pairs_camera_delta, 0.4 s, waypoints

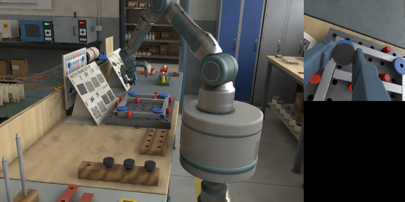R -111 -119 1790, 9 51 86, 99 1 -12, 38. Base. Camera 598, 2 -95 -31

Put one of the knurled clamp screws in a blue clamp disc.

position x=+9 y=-2 z=+44 rotation rx=+3.6 ry=+0.6 rz=+2.4 grip=-9 | base forward=+0 left=+0 turn_left=+0.0
